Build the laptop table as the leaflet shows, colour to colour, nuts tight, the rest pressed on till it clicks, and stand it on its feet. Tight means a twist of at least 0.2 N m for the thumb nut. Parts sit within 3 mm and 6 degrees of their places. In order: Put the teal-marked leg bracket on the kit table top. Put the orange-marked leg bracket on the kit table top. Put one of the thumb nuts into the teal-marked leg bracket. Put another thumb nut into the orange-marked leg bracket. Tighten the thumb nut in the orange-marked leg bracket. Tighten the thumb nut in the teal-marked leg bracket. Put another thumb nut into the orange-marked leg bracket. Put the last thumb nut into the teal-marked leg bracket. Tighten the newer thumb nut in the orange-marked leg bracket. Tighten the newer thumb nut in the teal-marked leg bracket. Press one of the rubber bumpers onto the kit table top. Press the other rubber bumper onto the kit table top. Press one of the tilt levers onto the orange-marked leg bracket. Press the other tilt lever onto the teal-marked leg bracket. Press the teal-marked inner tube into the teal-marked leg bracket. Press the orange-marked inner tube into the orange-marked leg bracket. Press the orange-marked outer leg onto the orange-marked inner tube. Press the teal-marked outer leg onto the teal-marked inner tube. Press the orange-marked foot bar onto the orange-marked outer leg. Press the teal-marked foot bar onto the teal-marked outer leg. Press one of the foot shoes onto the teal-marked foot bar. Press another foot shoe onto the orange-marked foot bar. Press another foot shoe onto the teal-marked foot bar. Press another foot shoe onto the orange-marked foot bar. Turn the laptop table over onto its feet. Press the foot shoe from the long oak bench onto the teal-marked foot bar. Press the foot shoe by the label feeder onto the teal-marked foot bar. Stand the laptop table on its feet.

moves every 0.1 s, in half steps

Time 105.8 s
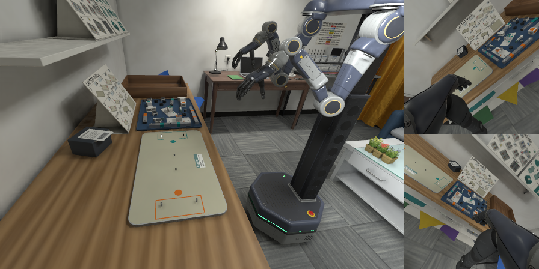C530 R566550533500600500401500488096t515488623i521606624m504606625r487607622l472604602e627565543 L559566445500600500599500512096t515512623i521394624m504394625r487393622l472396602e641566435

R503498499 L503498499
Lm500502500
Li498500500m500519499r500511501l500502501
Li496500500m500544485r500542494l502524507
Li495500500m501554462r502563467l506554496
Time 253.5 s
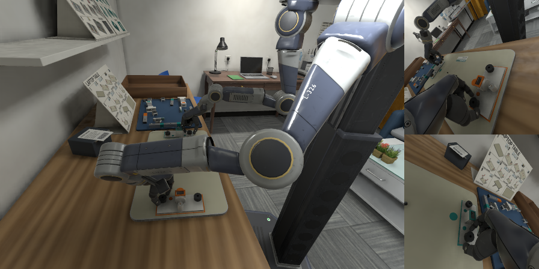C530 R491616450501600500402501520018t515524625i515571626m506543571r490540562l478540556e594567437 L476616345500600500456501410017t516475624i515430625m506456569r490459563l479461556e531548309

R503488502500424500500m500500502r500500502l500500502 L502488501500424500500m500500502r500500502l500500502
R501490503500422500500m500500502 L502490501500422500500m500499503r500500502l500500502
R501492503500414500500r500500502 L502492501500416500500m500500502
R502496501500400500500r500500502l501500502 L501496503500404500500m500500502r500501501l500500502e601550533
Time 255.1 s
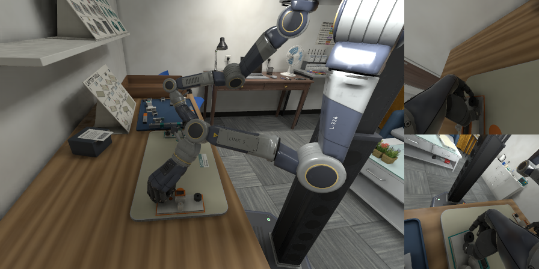C530 R491616450500600500580500440018t515524625i515570626m506543574r490540566l478539560e541550469 L476617346500600500580500560017t515475624i515430625m507456575r490460566l479461559e572568330

R503502499500476500500 L500502496499474502500
L503498499500494500500
hold
R503498502500500500500
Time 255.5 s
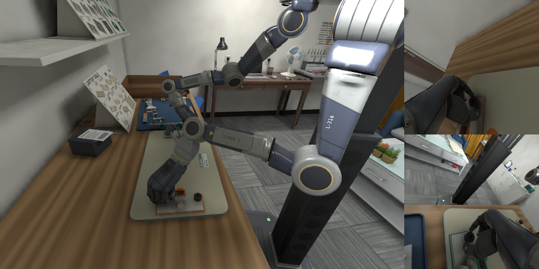C530 R491616450500600500584500445018t515524625i515570626m506543574r490540566l478539560e539549468 L476617345500600500576500566018t515477625i515430625m507456575r490460566l479461559e568567327

hold
hold
hold
hold
hold
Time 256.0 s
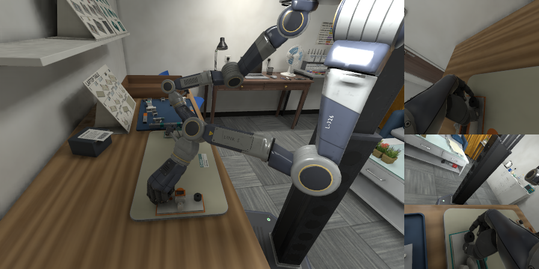C530 R491616450500600500584500445018t515524625i515570626m506543574r490540566l478539560e539548468 L476617345500600500576500565018t515477625i515430625m507456575r490460566l479461559e568567327

L503500499
hold
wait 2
R504500497 L501500498500528500500
Rt500506500i500494500 L501500498500550500500t500494499i499504500
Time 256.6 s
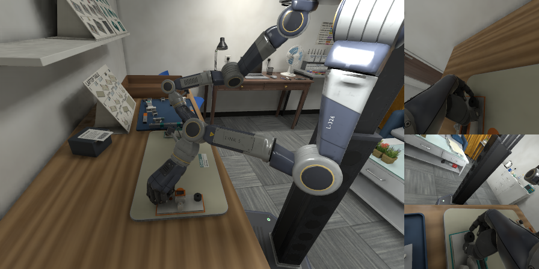C530 R491617450500600500584500445018t515524625i515570626m506543574r490540566l478539560e539549468 L476617345500600500581500558018t515477625i515430625m507456575r490460566l479461559e571568329

R504500497t500507500 L501498498502536501500t500493499
R503500499t500504499i500496499 Lt500494500i500505500
Rt501509498i501493498m500500499r500500499l501501498 L501498498499502502500t501498499i501503499m500500499
Rt501504499i500499500m500501500r501500500l501500500 Lt501492498i501507498m500500498r500500499l500500499
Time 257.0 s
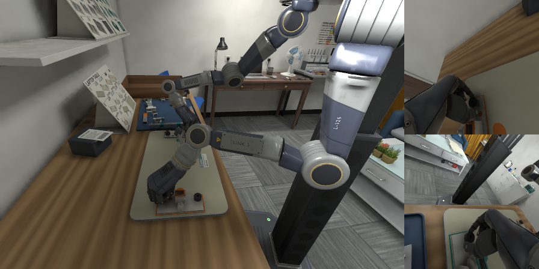C530 R491617450500600500584500445011t515527625i516564625m506543574r490540566l479539560e539549468 L476617345500600500590500544012t515472625i515435625m507456574r490460566l479461559e576568333

Rt501506498i500496499 Lt501486496i502513496m500500497r500500497l500500497
Rt501512497i501490497m500500498r500500498l500500498 Lt501483495i502514496m500500497
Rt501517495i502484495m500500497r499500497 Lt501483495i502514496m500500497r500500497l501500497
R503498499500506500500t501518495m500500497l501500497 L503498499500504500500m500500497r500500497
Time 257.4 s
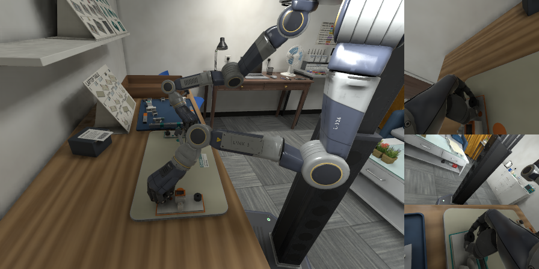C530 R491617450500600500584500445010t515528624i516563625m506544572r490540564l479539558e539549468 L476617345500600500589500545010t515471624i515436625m507456571r490460563l479461556e576568333

R503498499500530500500t502518495m500500497r500500497l501501497 L503500499500530500500m500500497l501499498
R503498499500558500500t502514496i502489496m500500497r500500497 L503500499500558500500m500500497r500500497l500500498
R503498499499568502500t502508498i501495498m500500497l500500498 L503498499500568500500
R503498499499572502500t502507499i501496499m500500497r500500497l500500498e555532508 L503498499500572500500i502515495m500500497r500499497l500500498
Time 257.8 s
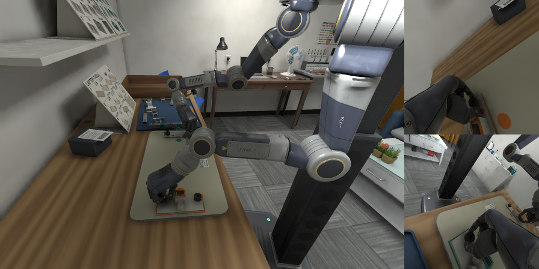C530 R491617450500600500559500419010t514528624i516563625m507544568r490540561l479540555e547553469 L476617345500600500599500510009t515470624i515436625m507456567r491460559l479460554e580568340

R503498499500576500500t502509498i500494498m500500497 L501498498502576501500
R504498497502576501500t502512497i501490497m500500497r500501498l500501498 L501498498502578501500m500500497l500499498
R504500497502588501500t502514496i501488496m500500497r500501498 L503500499500590500500r499499499
R502500497500604500500t503515496i502487496m500501498 L503500499500606500500e433484385
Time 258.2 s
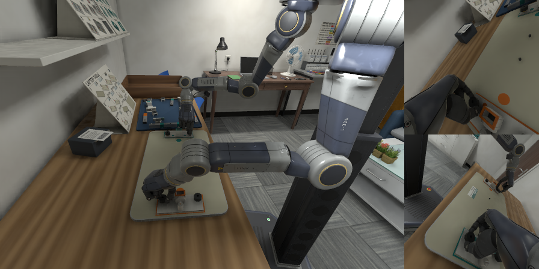C530 R491617450500600500500500400010t514529624i515563625m507544564r490541558l479541552e562562466 L476617345500600500587500450009t515470624i515436625m507456564r490459557l479460552e574568330

R501498498500614500500t503516495i502485495r500501499l500501499 L503500499502614501500m500499499r499499499l500499499
R503498499500616500500t504517495m500501499r500501499 L504500497503616499500
R503500499502616501500l500501499 L504500497501616498500
R503500499502616501500r499501499 L504500497500616500500r500499499
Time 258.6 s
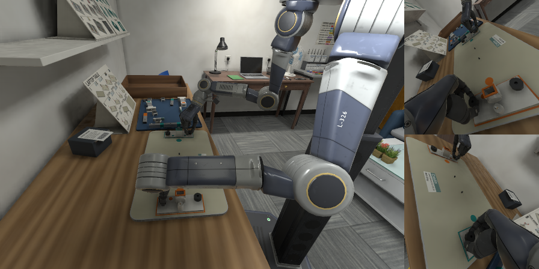C530 R491617450501600500423501437010t514529624i515563625m507545563r490542557l478542551e582569448 L476617345500600500517500401010t515470624i515436625m507455563r490458556l478459551e552559308

R503498499502604501500 L504498497500606500500
R504498500502588501500 L501498498500590500500
R503498499502578501500 L501500498498580499500
R503498499502576501500e517496482 L503498499498566499500
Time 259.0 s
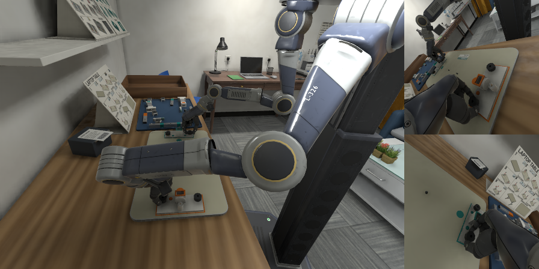C530 R491617450501600500400501496009t515530624i515564625m507545563r490542556l478542551e593568437 L476617345500600501454501411010t516470624i515436625m507455563r490457556l478459551e530547309

R503498499502574501500 L504498497498550499500
R504498497500574500500t502515496r500501499 L504498497498542499500t501485496i503515496
R501498498502554501500t500507498i501492498 L503498499498530499500t500493498i501507498
Rt500499500i500501500r500499500 L503498499t500501500i500501500
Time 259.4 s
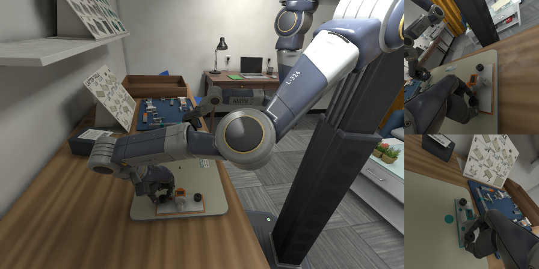C530 R491617450500600499415500552010t515529624i515564625m507545563r490543556l478542551e593568438 L476617345501600501423501436010t515470624i515435625m507455563r490457556l478459551e522542314

R503498499503504499500t500499500i500502500r500499500 Lt500502500i499499500
Rt501498500i500503500 Lt500503500i500498500
R502498501500500500500t501497500i500503500 Lt500503500i500497500
hold
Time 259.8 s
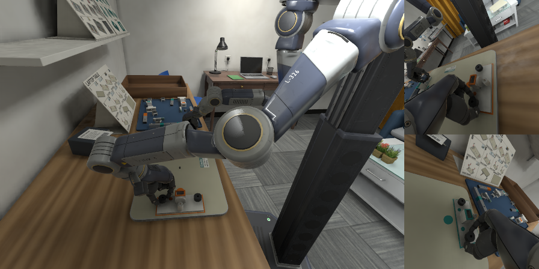C530 R491617450500600500416500554014t515527624i515567625m507545563r490542556l478542551e593568438 L476617345501600500423501436015t515473624i515432625m507455563r490457556l478459551e522542314

Rt500498500i500501500m500499503r500499502l500499501 Lt500502500m500500501r500500501
Ri500501500m500499506r500499503l501497503 Lt500502500m500501505r500503503l500501501
R503496499500480500500t500499500r500499507l500499504 L502496501500476500500m500502507r500502506l500502505e515504481
R503492499500450500500m500500506l500499503 L502490501500440500500i500499500m499501507r500501504l500501504
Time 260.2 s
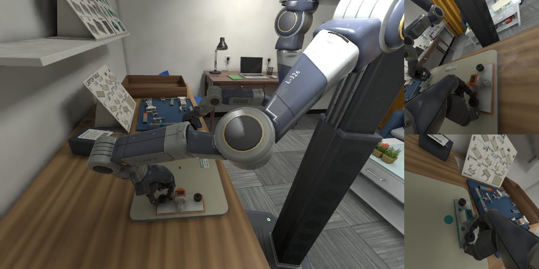C530 R491617450500600500414500552016t515525624i515569625m507544567r490541558l478540553e594568438 L476617345501600500425501434017t515475624i515431625m507456566r490459558l478459551e523542312

R502486501500432500500m500500502l500500502 L505486498500418500500m499500505r500500506l501501506
R502484501500426500500m500500502r500500502l500501503 L504486500499410502500m500500504r500499504
R502486501500422500500i500501500m499500502r500500502l500501503 L502488501499406502500m500500502l501501504
R501494503500420500500r500500502l501500502 L502492501500402500500m500500502r500500502l500500502e602552502
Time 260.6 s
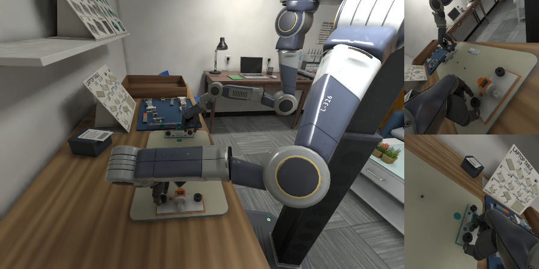C530 R492614450501600501400501495017t515524624i515569625m507544571r490540564l478541557e593568437 L476614345500600500488500401018t515476624i515430625m506457573r490459565l479461559e543554305

R501498503500416500500m500500502r500500502 L503498504500400500500e604550523
R502500501497414501500m500500502l501499501 L503500504500400500500
R502500501497416501500 L501498503500400500500
R502500501500416500500 L501498503500398500500
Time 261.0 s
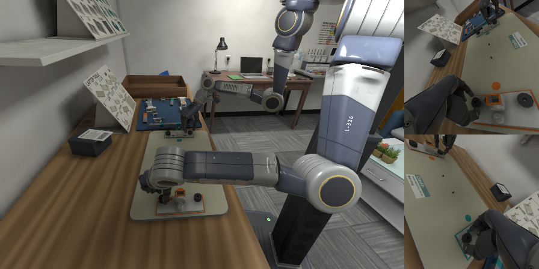C530 R491614450500600500423500436017t515524624i515570625m506544574r490540566l479540559e583568448 L476614345500600501561500421018t515476624i515430625m506457574r490460566l478461560e565565316

R503500499500416500500 L502498501500400500500
R503500502498422499500l500500501 L502500501498404499500
R503500502501426498500 L503502502498410499500
R503502499501432498500 L504504500497418501500
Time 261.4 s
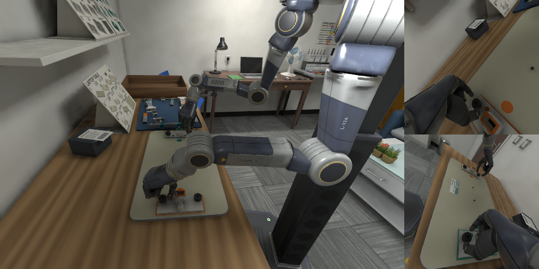C530 R491614450500600500467500405017t515524624i515570625m506544574r490540566l479539559e569565461 L476614345500600501597500475018t515476624i515430625m506457574r490460566l478461560e578568338

R501504498500438500500 L504506500497426498500
R501504498500442500500 L503510502499432497500
R503506499500444500500 L504514500498432499500
R503510499500444500500 L503512499498430499500
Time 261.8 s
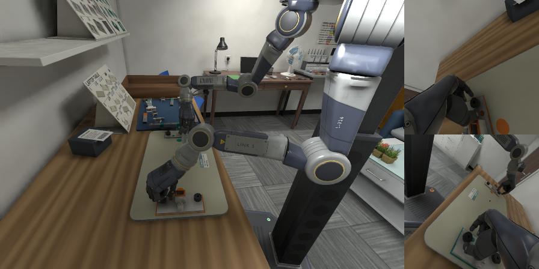C530 R491615450500600500515501401017t515524624i515570625m506544574r490540566l479539560e557559468 L476615345500600501595499531018t515476624i515430625m506457574r490460566l478461560e577568335

R502510501500448500500t500504500i500497500 L503510499498434499500t500497500i500505500
R500506500500468500500i500496500 L501506498499458502500t500497501
R503500499500490500500t500504500 Lt500497500i500506500
R504498500t500503500i500496500 Lt500496500
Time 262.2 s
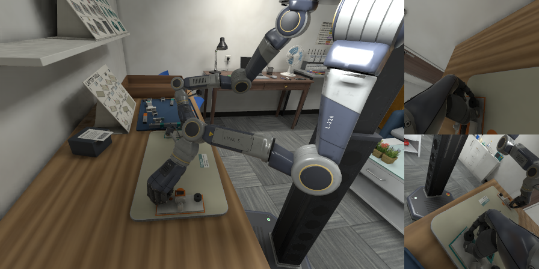C530 R491617450500600500545500411012t515528624i515567625m506544574r490540566l479539560e551555469 L476617345499600500576501565012t515473625i515434626m506457574r490460566l478461560e568567328

R504498500500500500500t500499500i500501500 Lt500496499i500505499
Rt500505499i500496499r500500499l500500499 Lt501490498i502511497m500500498r500500498l501500498
Rt501511497i501489497m500500497r500500497l500500497 Lt501486495i503517494m500500497r500500497
Rt501517495i502484495l501500497 Lt501487496i503515495m500500497r500500497l501499497
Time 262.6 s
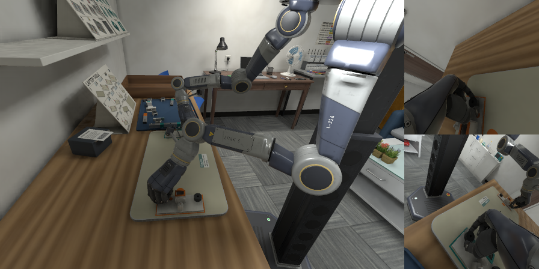C530 R491617450500600500545500411009t515530624i515565625m506544573r490540565l478540559e551555469 L476617345500600500576500565009t516471624i515436625m506457572r490460564l479461558e568567327

R501498498500506500500m500500497r500500497 L503498499500504500500t500486496i502515495m500500497r500500497
R501500498500528500500m500500497r500500497l501501498 L503500499501530498500t501484496i502516495m500500497r500500497l501500498
R503500499500552500500t501516495i502486496m500500497l501500498 L503500502501558498500m500500497r500500497l500500498
R503500499499562502500m500500497r500500497l500500498e556530490 L503500502502568501500m500500497r500500497l500500498
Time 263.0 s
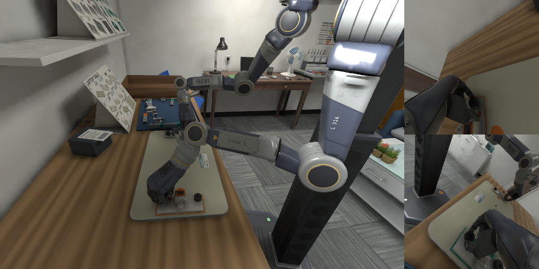C530 R491617450500600500525500403008t515530624i516564624m506544569r490540561l479540555e556558468 L476617345501600500589499546009t515470624i515436625m507457569r490460561l479460555e575568332

R501500498502564501500m500500497l500500498 L502500501501570503500t501486496i503515495m500500497l500500498
R501500498500564500500m500500497r500501497l500500498 L503500499499570502500t500489497i502513496m500500497r500499497l500499498
R501500498500564500500 L503500499499570502500t501490497i502512496m500500497l500499498
R501500498502568501500m500500497r500501498l500501498 L501500498502576501500t500491498i501511497m500499498l500499498
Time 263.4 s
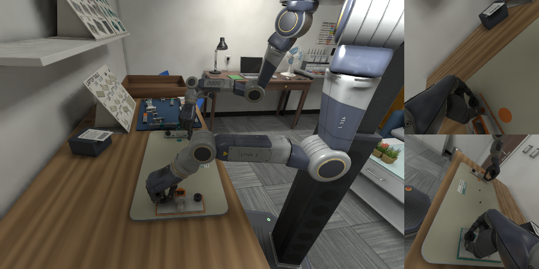C530 R492617450500600500476500403008t514530624i515564625m506544565r490541558l479540553e569565462 L476617345500600500600500494009t515470624i515436625m507457565r490459557l478459552e580568340

R501500498502578501500 L501500498500584500500t501491498m500499498r500499499
R501500498500584500500 L503500499500592500500i502511497m500499499l500499499
R501502498500592500500t503516496m500501499r500501499l500501499 L503502499500602500500m500499499r499499499e433480390
R500502500502600501500 L503502499501610498500
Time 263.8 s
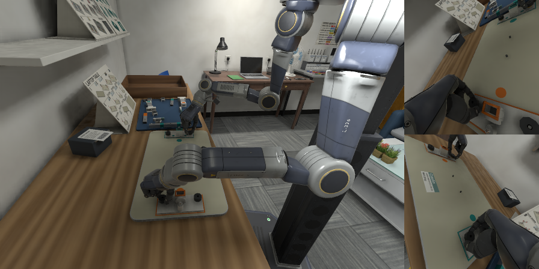C530 R492617450501600500422500438008t514530624i515564625m506544563r490541557l478541551e583568447 L476617345500600499572500431011t515471624i515437625m507455563r490458556l478458551e569567323

R500500500502596501500 L504502497503606499500i501509498r500499499
R501502498502586501500t503516495r499501499 L502500497503596499500t500491498
R501502498500580500500 L501500498500588500500
R501502498500576500500 L503500499500584500500t499494498i501509497
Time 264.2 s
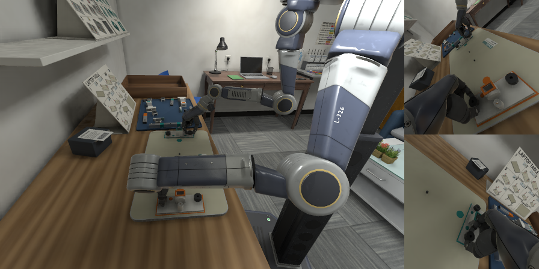C530 R492617450501600500400501502009t515530624i515564625m506545562r490542556l478542551e593568437 L476617345500600501506501400010t516470624i515436626m507455562r490457556l478458551e548557307

R501502498500574500500t502515495i502487496 L503500499498582499500t499495499i501508498m500500501r500500501
R501500498500566500500 L501502498498588499500t499496499i501507498m500501502l501501501
R500500500503548499500 L501502498500602500500t500493498i502509497r500500502
R500500500503530499500t502508498i501493498 L501500498500588500500t500496499i501505499m500500501r500500501
